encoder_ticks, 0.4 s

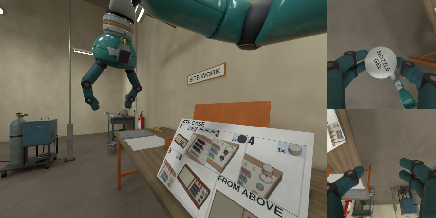R joints 108 53 -71 105 87 -87 -19, 495 -75 332, 42 3 -91, -9 100 0, 59, tips 0 -38 145, 12 38 147, -12 38 147. L joints 111 71 -75 102 -77 81 -56, 496 174 373, 33 -16 -93, -41 -91 1, 44, tips 0 31 145, 12 -30 146, -12 -31 147. Torso joints 485. Base. Head -30 0. Camera 186 -45 315, 87 -50 0, -50 -87 0
3277,2649,1240,3240,3035,1054,1837,59,0,-38,145,12,38,147,-12,38,147,3309,2858,1200,3213,1173,2969,1408,44,0,31,145,12,-30,146,-12,-31,147,485,0,0,2048,1706,2048

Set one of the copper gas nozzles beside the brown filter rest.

3277,2648,1240,3239,3035,1054,1837,59,0,-39,146,12,38,147,-12,37,147,3309,2858,1200,3213,1174,2969,1407,30,0,15,141,12,-17,144,-12,-17,144,485,0,-18,2048,1706,2048
